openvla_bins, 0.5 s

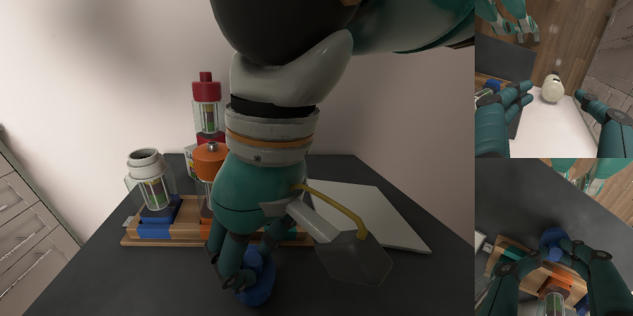R 21 119 190, -1 87 50, -84 27 -48, 14, tips 0 -16 145, 12 16 146, -12 15 146. L -344 -4 64, -1 90 43, -97 10 -22, 65, tips 0 41 145, 12 -40 147, -12 -40 147. Base. Head -22 30. Camera 258, 0 -87 -50

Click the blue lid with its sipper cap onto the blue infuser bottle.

104 82 104 128 128 128 0 128 128 128 128 128 128 128 128 128 128 128 128 128 128 128 133 128 128 128 128 128 128 128 128 128 128 128 128 128 128
